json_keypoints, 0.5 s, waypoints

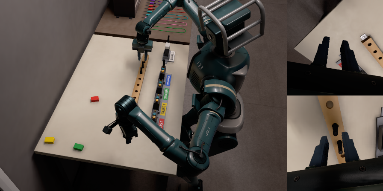R 430 -210 954, -1 0 -100, -100 1 1, 26. L 382 410 1055, 1 0 -100, 58 -82 1, 23. Base. Camera 217 989 1995, 11 -65 -75, -98 -18 1
{"right": {"points": [431.2, -209.7, 1073.9, 453.4, -209.9, 953.7, 407.0, -209.3, 954.1]}, "left": {"points": [380.1, 409.8, 1175.2, 394.1, 392.2, 1055.5, 369.5, 426.9, 1055.0]}, "base": [0.0, 0.0, 0.000]}

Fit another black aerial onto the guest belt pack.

{"right": {"points": [430.3, -210.0, 1033.3, 439.1, -210.3, 913.2, 418.7, -209.9, 913.5]}, "left": {"points": [380.9, 409.5, 1175.6, 394.2, 391.9, 1055.7, 369.3, 426.5, 1055.5]}, "base": [-0.7, 0.0, 0.000]}
